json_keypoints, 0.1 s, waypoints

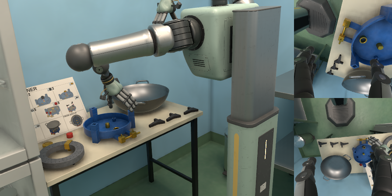R 336 21 521, 0 0 -100, 0 100 0, 126, tips 0 -75 145, 23 74 147, 0 74 147, -23 74 147. L 446 253 183, -3 -37 -93, 96 26 -14, 126, tips 0 76 145, 23 -74 147, 0 -74 147, -23 -74 147. Base. Camera -696 1018 684, 73 -60 -32, -65 -76 -7
{"right": {"points": [336.6, 21.2, 641.4, 336.4, -52.1, 521.5, 336.4, 94.0, 521.2], "thumb": [0.0, -75.3, 145.1], "index": [23.0, 73.6, 146.7], "middle": [0.0, 73.6, 146.7], "ring": [-23.0, 73.6, 146.7]}, "left": {"points": [449.8, 297.5, 294.9, 515.6, 272.2, 173.4, 375.8, 234.7, 193.4], "thumb": [0.0, 75.7, 144.9], "index": [23.0, -74.1, 146.5], "middle": [0.0, -74.1, 146.5], "ring": [-23.0, -74.1, 146.5]}, "base": [0.0, 0.0, 0.000]}

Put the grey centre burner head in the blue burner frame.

{"right": {"points": [336.0, 21.3, 641.7, 335.9, -51.8, 521.8, 335.9, 94.3, 521.7]}, "left": {"points": [464.1, 264.6, 279.9, 525.4, 262.2, 153.5, 389.9, 211.1, 173.3]}}
